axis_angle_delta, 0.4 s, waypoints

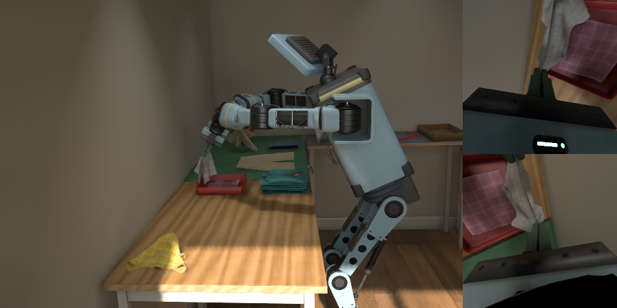R 671 -224 975, 52 8 -85, 86 -3 52, 2. L 670 -107 967, 50 -8 -86, -87 2 -50, 3. Base. Camera 269 1928 1430, 13 -97 -22, -99 -12 -6

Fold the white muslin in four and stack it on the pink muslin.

right position: 0.8 0.0 -0.9; rotation: -0.03 -1.00 0.02 2.7; gripper: 0.0
left position: 1.0 0.0 -1.0; rotation: -0.13 -0.99 0.03 2.2; gripper: 0.2
base: 0.0 0.0 0.0
